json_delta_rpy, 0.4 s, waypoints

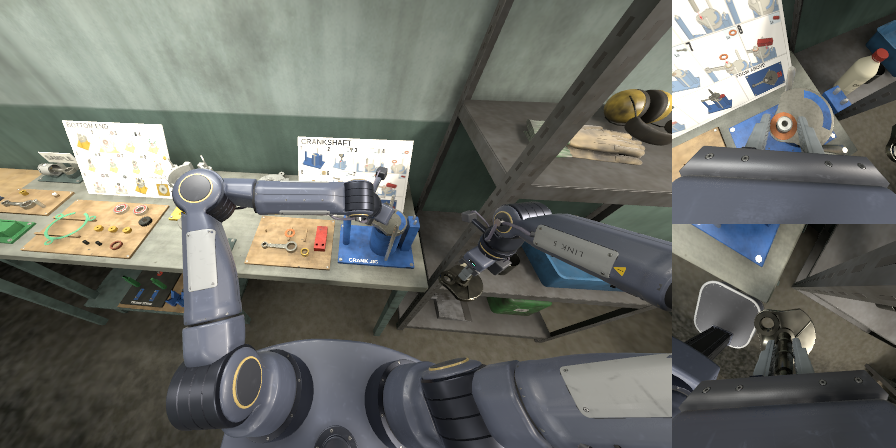R 352 -333 442, 0 0 -100, 54 -84 1, 23. L 519 -97 481, 53 -35 -77, -55 -84 0, 39. Base. Head 4 51. Camera 49 4 997, 63 4 -78, 7 -100 0

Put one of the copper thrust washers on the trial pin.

{"right": {"position": {"x": 0.1, "y": 0.1, "z": 3.3}, "rotation": {"roll": -0.2, "pitch": 0.1, "yaw": 0.0}, "grip": 0.00}, "left": {"position": {"x": 0.2, "y": -0.3, "z": -9.9}, "grip": 0.28}, "base": {"forward": -0.1, "left": 0.0, "turn_left": 0.0}}
